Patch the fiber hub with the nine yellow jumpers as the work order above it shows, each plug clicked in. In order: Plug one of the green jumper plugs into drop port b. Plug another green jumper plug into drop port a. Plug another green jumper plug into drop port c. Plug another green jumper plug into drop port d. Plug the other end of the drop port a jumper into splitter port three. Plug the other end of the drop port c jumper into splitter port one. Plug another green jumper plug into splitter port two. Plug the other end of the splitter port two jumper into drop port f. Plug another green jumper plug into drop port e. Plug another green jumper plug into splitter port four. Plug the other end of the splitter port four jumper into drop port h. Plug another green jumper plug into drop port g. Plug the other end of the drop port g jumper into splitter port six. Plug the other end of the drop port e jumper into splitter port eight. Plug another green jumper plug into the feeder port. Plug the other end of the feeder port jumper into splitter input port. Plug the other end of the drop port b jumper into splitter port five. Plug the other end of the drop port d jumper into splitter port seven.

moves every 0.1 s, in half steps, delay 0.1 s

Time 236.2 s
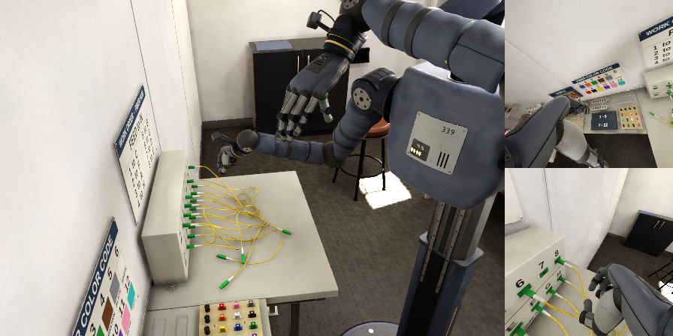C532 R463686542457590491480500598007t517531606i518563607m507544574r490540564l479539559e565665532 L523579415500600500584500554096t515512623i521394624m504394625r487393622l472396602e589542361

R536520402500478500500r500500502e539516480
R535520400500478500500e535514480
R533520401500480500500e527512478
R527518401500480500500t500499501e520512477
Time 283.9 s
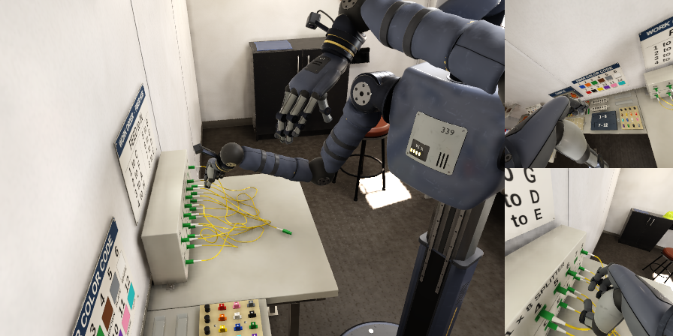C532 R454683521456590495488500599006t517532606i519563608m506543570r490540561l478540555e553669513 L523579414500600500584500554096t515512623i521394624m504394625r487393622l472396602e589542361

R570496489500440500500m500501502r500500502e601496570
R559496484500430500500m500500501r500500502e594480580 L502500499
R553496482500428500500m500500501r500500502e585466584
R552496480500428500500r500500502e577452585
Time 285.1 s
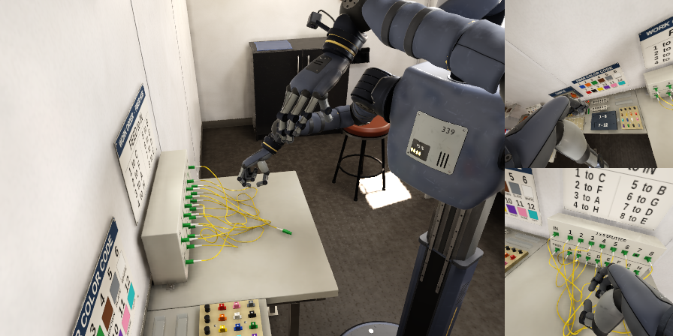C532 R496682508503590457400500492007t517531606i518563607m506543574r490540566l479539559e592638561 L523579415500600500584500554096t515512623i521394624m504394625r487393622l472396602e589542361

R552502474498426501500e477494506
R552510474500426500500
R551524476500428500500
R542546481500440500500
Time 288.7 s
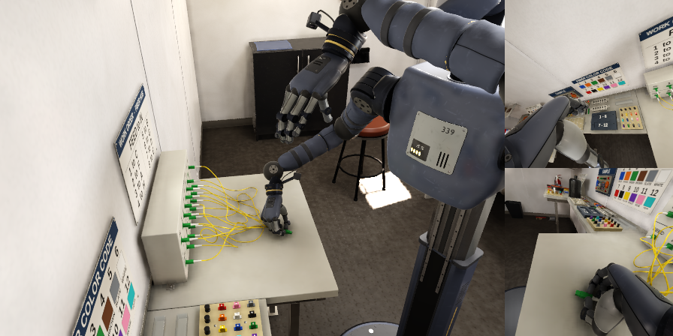C532 R520722497537590478450500414000t518536606i520556608m506543570r490540562l479539556e580650553 L523579414500600500584500554096t515512623i521394624m504394625r487393622l472396602e589542361

R500496500t501509496i501490495m500500497r500500497l500500498
R498478505500506500500t502515491i503485490m500500497l500501498
R497460512500514500500t502519489i503482488m500500497r500501498l500501498
R497452517500522500500i504482487m500500497r500501498l500501498
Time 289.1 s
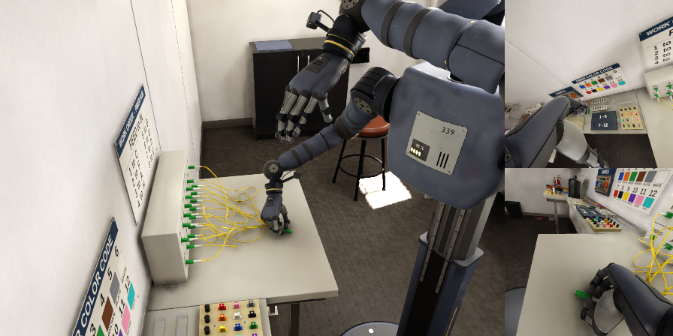C532 R519720497537590477448500415000t518535606i519556608m506544567r490540559l479539554e581649554 L523579414500600500584500554096t515512623i521394624m504394625r487393622l472396602e589542361

R496452520500528500500m500501498
R494460520498532501500t503520488i504481487m500501498r500501498l500501499
R492470521498536501500m500501499l500501499
R492476521500538500500
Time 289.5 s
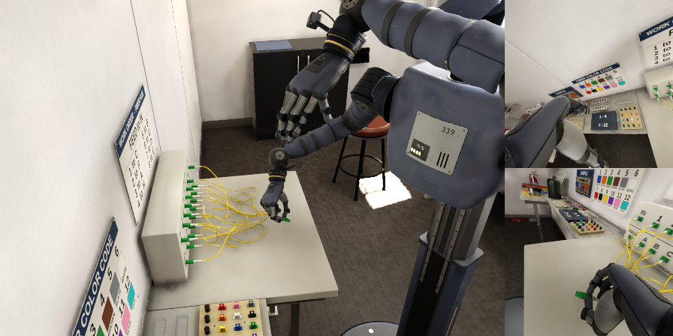C532 R518710501531590470432499427000t517536606i519556609m506544564r490541557l478541552e589645558 L523579414500600500584500554096t515512623i521394624m504394625r487393622l472396602e589542361

R491478524500540500500i504481486r499502499
R491478524500542500500
R491478524498542501500
R491478524499544503500
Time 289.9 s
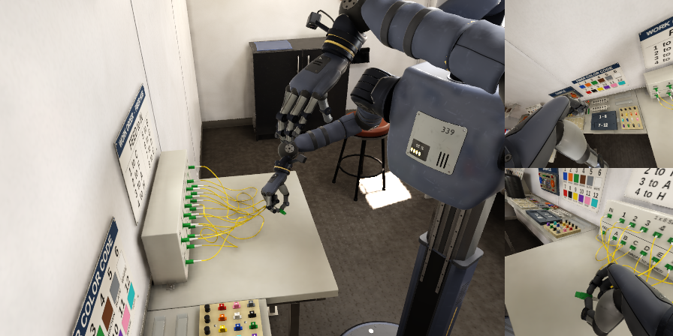C532 R515705506521590462413499451000t517536607i519556609m506545563r490543556l478541551e600643557 L523579414500600500584500554096t515512623i521394624m504394625r487393622l472396602e589542361

R491478524500546500500
R489476525500550500500
R488474527501552502500
R483472530501552502500
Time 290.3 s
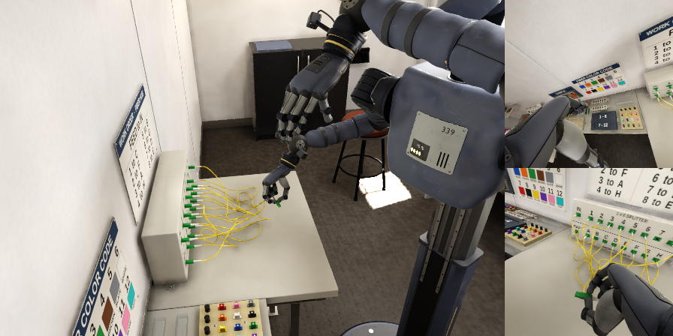C532 R513700512505590456401498485000t517536607i519556609m506545563r490543556l478541551e611643552 L523579414500600500584500554096t515512623i521394624m504394625r487393622l472396602e589542361

R477472531500554500500
R472474535500556500500
R467474538501558502500
R459472539500558500500e479548450
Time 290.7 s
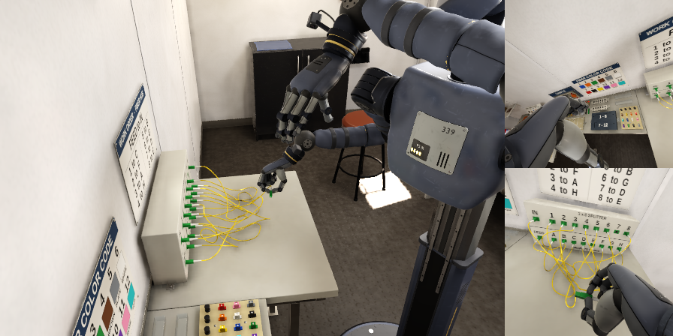C532 R507694519486590458404498526000t517536607i519556609m506545563r490543556l478541551e617651539 L523579414500600500584500554096t515512623i521394624m504394625r487393622l472396602e589542361

R453472542500558500500e460532485
R450472543501558502500e448524502
R448472544501558502500e436524505
R443472544503558501500e419536487
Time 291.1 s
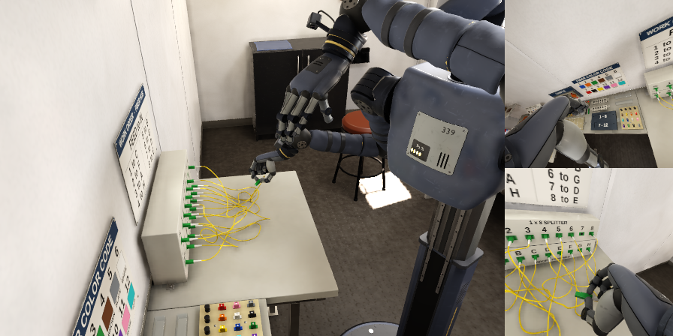C532 R497688528469590468424497565000t517536607i519556609m506545563r490543556l478541551e610660533 L523579414500600500584500554096t515512623i521394624m504394625r487393622l472396602e589542361

R438476542503558501500e401554453
R431482536502554499500e387550442
R424488531502548499500e381532454
R421496524502540499500e386516469
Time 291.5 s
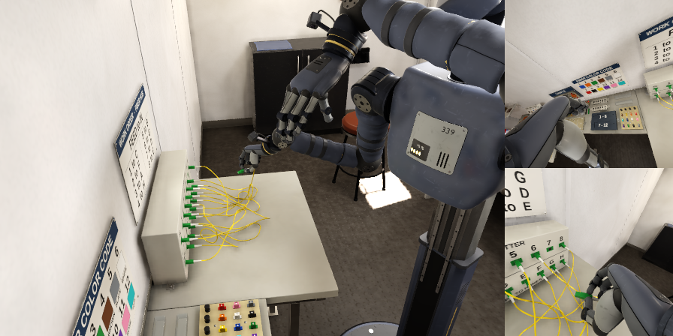C532 R483682538458590485459496591000t517536607i519556609m506545563r490543556l478541551e589669526 L523579415500600500584500554096t515512623i521394624m504394625r487393622l472396602e589542361

R419502520500532500500
R422506517500526500500
R425508515502524499500
R430512511502520499500
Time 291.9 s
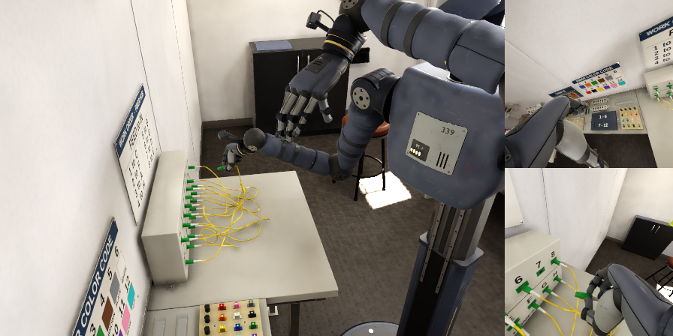C532 R465683544456590496484496599000t517536607i519556609m506545563r490543556l478541551e566671520 L523579415500600500584500554096t515512623i521394624m504394625r487393622l472396602e589542361

R436518505501516502500
R450526501501510502500
R465526501
R483516501
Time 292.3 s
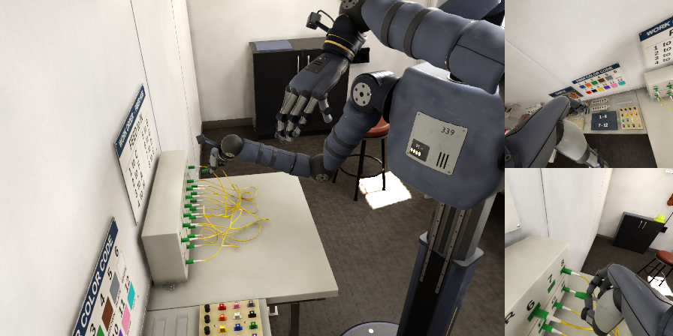C532 R451687545456590503497495600000t517536607i519556609m506545563r490543556l478541551e551668515 L523579414500600500584500554096t515512623i521394624m504394625r487393622l472396602e589542361

R496504500500500500500
R502498499
hold
hold
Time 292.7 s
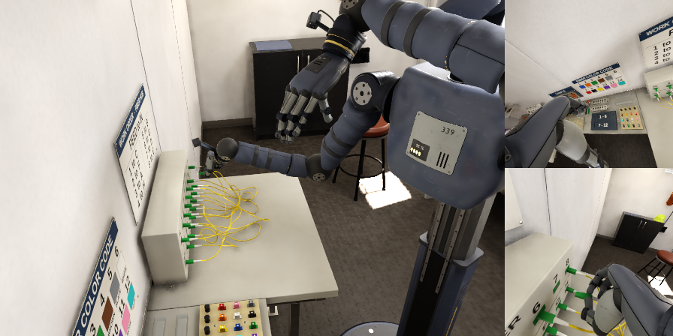C532 R448689546456590503497495600000t517536607i519556609m506545563r490543556l478541551e549667514 L523579415500600500584500554096t515512623i521394624m504394625r487393622l472396602e589542361

hold
R489500501
R478500501
R476500500e478488504
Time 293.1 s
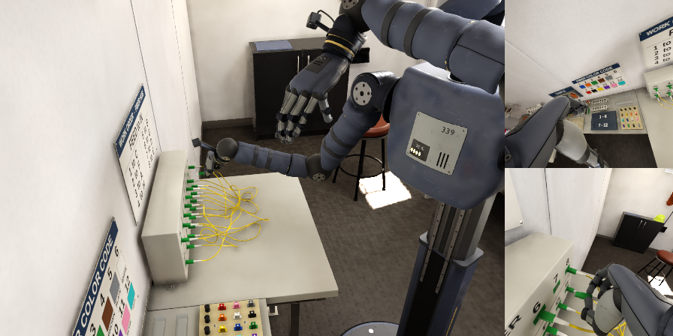C532 R447689546456590503497495600000t517536607i519556609m506545563r490543556l478541551e548667514 L523579414500600500584500554096t515512623i521394624m504394625r487393622l472396602e589542361

R475500498
R475498498
R478500499
hold
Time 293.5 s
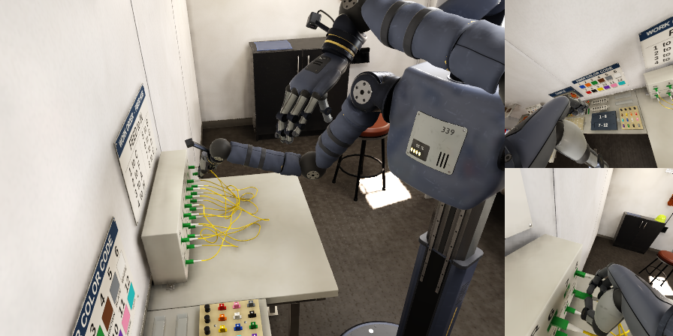C532 R442689546456590503497495600000t517536607i519556609m506545563r490543556l478541551e543665514 L523579414500600500584500554096t515512623i521394624m504394625r487393622l472396602e589542361

R498498501
R500498500
hold
hold
hold
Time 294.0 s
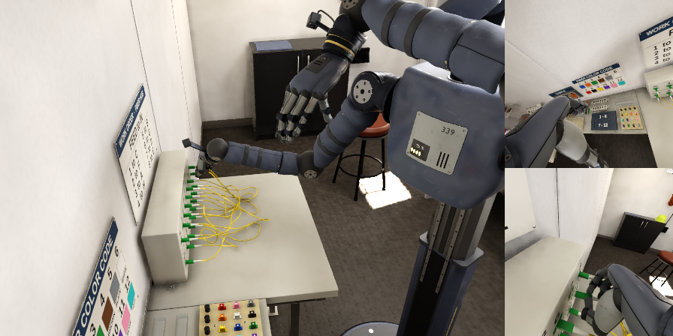C532 R440689546456590503497495600000t517536607i519556609m506545563r490543556l478541551e542664514 L523579414500600500584500554096t515512623i521394624m504394625r487393622l472396602e589542361

R499500498
R497500497
hold
R497498499
R496500500
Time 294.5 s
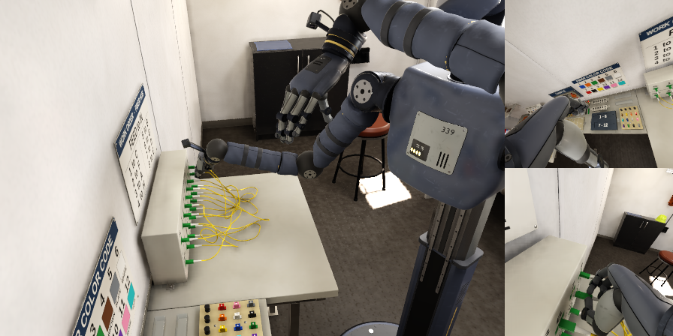C532 R440689545456590503497495600000t517536607i519556609m506545563r490543556l478541551e541664514 L523579414500600500584500554096t515512623i521394624m504394625r487393622l472396602e589542361

R494500501
R493500499
R493500499
R493500499
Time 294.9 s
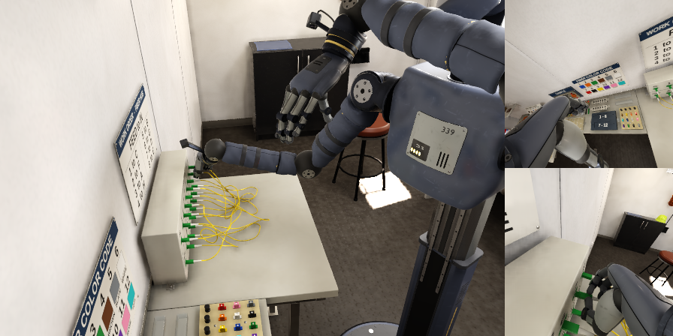C532 R438689545456590503497495600000t517536607i519556609m506545563r490543556l478541551e540663513 L523579414500600500584500554096t515512623i521394624m504394625r487393622l472396602e589542361

R492498497
R489500496
hold
hold
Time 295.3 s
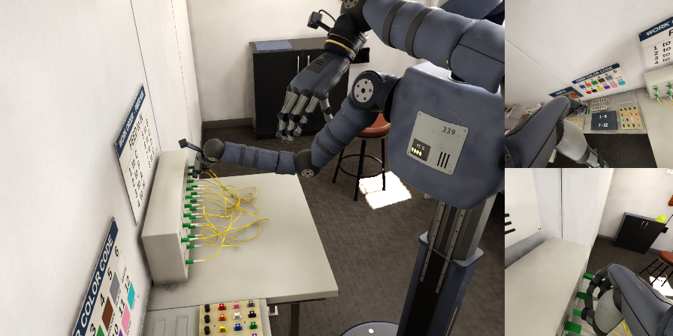C532 R437689545456590503497495600000t517536606i519556609m506545563r490543556l478541551e539662513 L523579415500600500584500554096t515512623i521394624m504394625r487393622l472396602e589542361

hold
hold
R500500500t502511495i502489494
R503500501t499500500i500499500
Rt500498500i500502500
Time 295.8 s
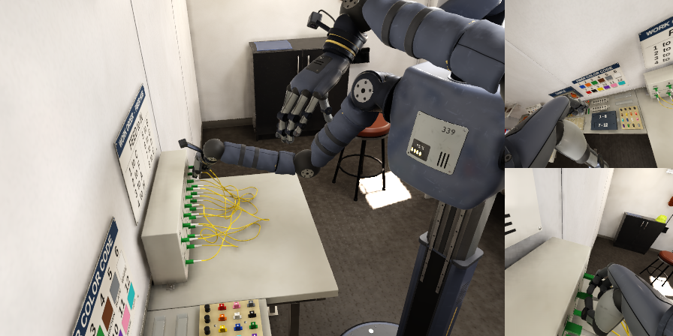C532 R437689545456590503497495600000t517536607i520556609m506545563r490543556l478541551e539662513 L523579415500600500584500554096t515512623i521394624m504394625r487393622l472396602e589542361

R502502499t500496500i498503500
R508504498497496499500t500495501i499504500
R513506500496494500500t500496500i499504500
R515508500494492501500t500500499
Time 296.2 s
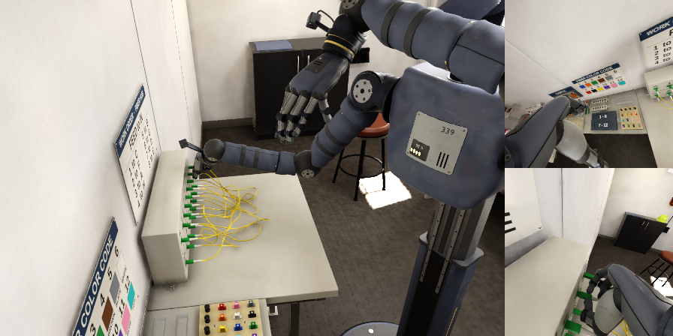C532 R438689545456590502496496600004t517533607i519558609m506545563r490543556l478541551e540663513 L523579414500600500584500554096t515512623i521394624m504394625r487393622l472396602e589542361

R515510500493492499500i499503499m500499505r500498504l500500503
R511504499t501502500i499501499m500498507r500499504l500499503
Rm500498508r500498507l501498506
R500500500m500500506
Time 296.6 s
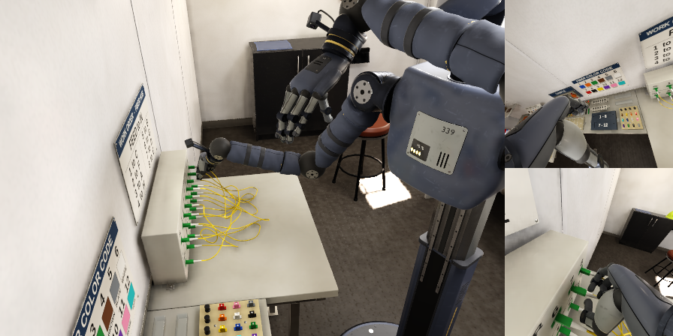C532 R441691545456590496491500600005t517532606i518562609m506543567r490541559l478541553e544665515 L523579415500600500584500554096t515512623i521394624m504394625r487393622l472396602e589542361

Rt500504500i500495500m500501505r500499506l501499505
Ri501494500
Rt500504500
Ri501494499
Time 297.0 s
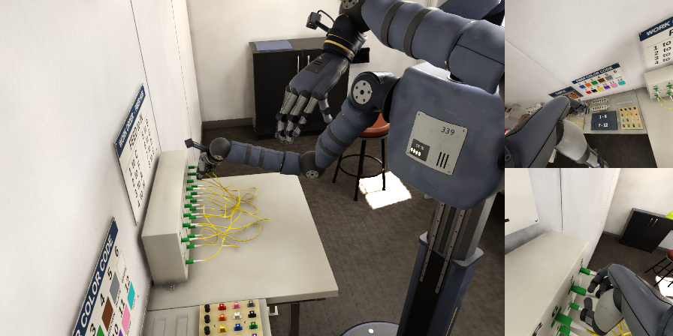C532 R441691545456590496491500600000t517535607i518558609m507543574r490540565l479539559e544665515 L523579414500600500584500554096t515512623i521394624m504394625r487393622l472396602e589542361

Ri500494499
Rt500498499i500498499
Rt501503496i501495496m500500498r500500498l500500498
Rt502509494i502492494m500500497r500500497
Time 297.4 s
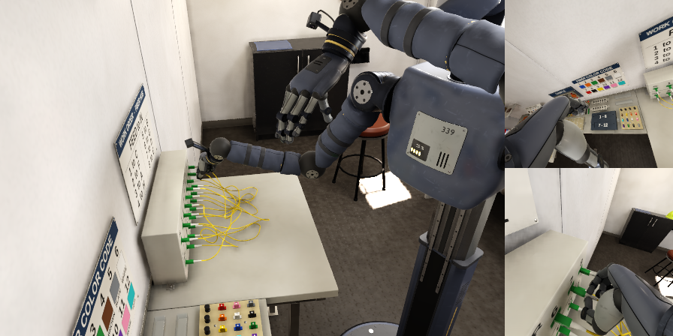C532 R441691545456590496491500600000t517536607i519554609m507544574r490540566l479539559e544665515 L523579414500600500584500554096t515512623i521394624m504394625r487393622l472396602e589542361

Rt501510494i502491494m500500497l501500497
R497498499t501511495i502490495m500500497r500500497
R493498499m500500497r500500497l501501498
R490498498m500500497l501500498
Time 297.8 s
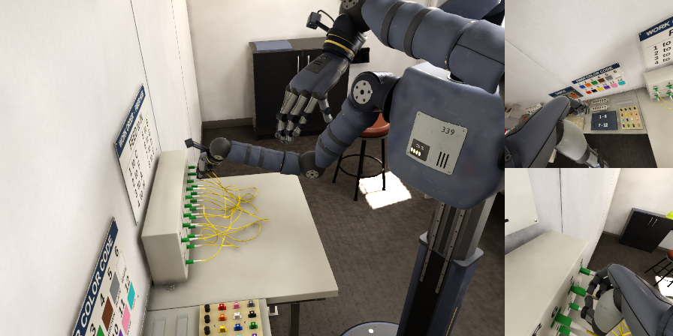C532 R441691545457590496491500600000t518537605i520553607m507544571r490540563l479539557e543665515 L523579414500600500584500554096t515512623i521394624m504394625r487393622l472396602e589542361

R487498495m500500497r500500497l500500498
R483498492m500500497l500500498
R481498491
R476496491i502490494m500500497r500501497l500501498
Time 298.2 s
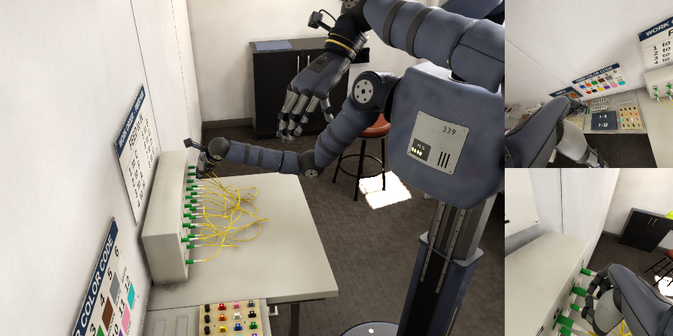C532 R440691545457590496492500600000t517538605i519553607m507544567r490540560l479540554e542664514 L524579415500600500584500554096t515512623i521394624m504394625r487393622l472396602e589542361

R475498489
hold
R480498490m500501498r500501499l500501499
L489504496
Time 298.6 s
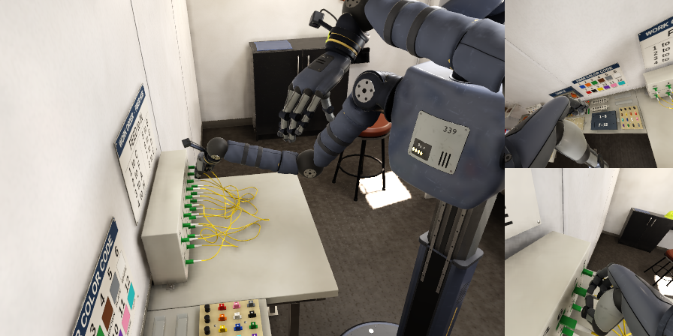C532 R439690544457590496492500600000t517538605i519554607m507544564r490541557l478541552e541663514 L524579415500600500584500554096t515512623i521394624m504394625r487393622l472396602e588542361

hold
R481498491i502489494r500501499
R491498495
R500500500t501506497i501491496
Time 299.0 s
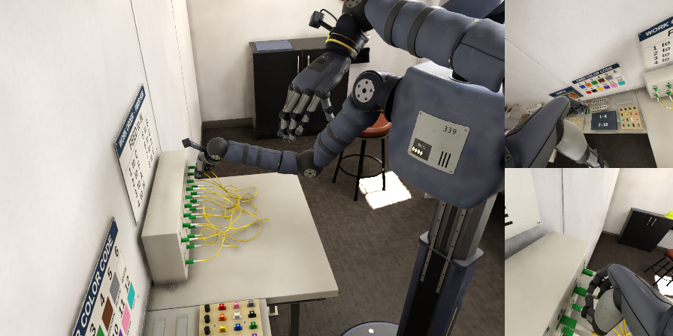C532 R439690544457590496492500600000t517538605i519554607m507545563r490542556l478542551e541663514 L524579415500600500584500554096t515512623i521394624m504394625r487393622l472396602e589542361

R503500503t501502499i501497498
R504500500t500499500i500501500r500499501
R504498498t500498500i500502500
R507492501t500497501i500503500 L502498504
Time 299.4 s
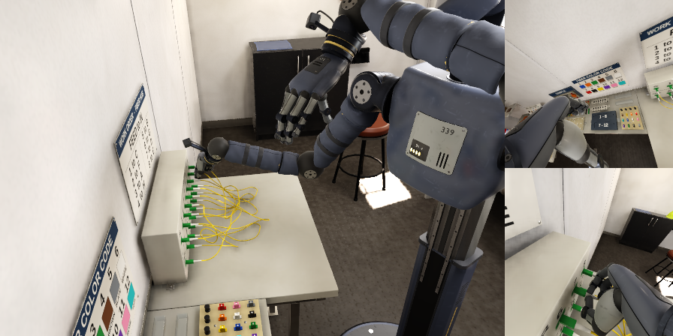C532 R439690544456590496491500600000t518537605i519555608m507545563r490542556l478542551e542664514 L523579414500600500584500554096t515512623i521394624m504394625r487393622l472396602e589542361

R512480503t500496500i500504499e508500512
R519470502t500495501i499507500m500499505r500499502l500499501 L500500500
R528470503m500498507r500499506l501498505
R541480503m500499509l500499504
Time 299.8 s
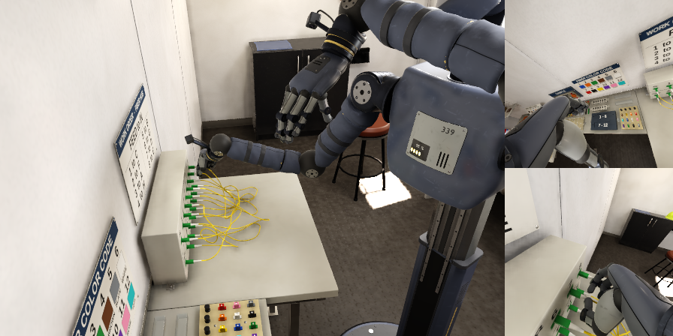C532 R442686545456590496491500600003t517533605i519560607m507544564r490541557l478541552e544664516 L523579415500600500584500554096t515512623i521394624m504394625r487393622l472396602e589542361

R550488503l500499503
R554494503m499501504r500500502l500500502
R550498503r500500502 L502500499
R539500504m500500502
